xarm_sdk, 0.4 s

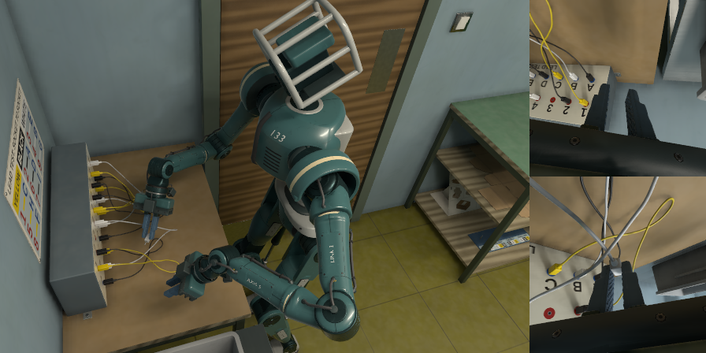R 484 1 110, 34 57 -75, -86 51 1, 12. L 453 233 161, 63 -24 -74, 35 94 -1, 22. Base. Camera 482 843 1176, -28 -65 -70, -94 32 8
right.set_servo_cartesian([484.4, 1.5, 109.6, 179.5, 41.4, -121.1])
right.set_gripper_position(91)
left.set_servo_cartesian([452.6, 233.2, 160.8, -179.6, 42.6, 159.7])
left.set_gripper_position(169)
base.move(0.0, 0.0, 0.0)

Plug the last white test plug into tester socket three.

right.set_servo_cartesian([525.0, -3.8, 140.2, 180.0, 41.3, -152.4])
right.set_gripper_position(0)
base.move(0.1, 0.0, 0.0)
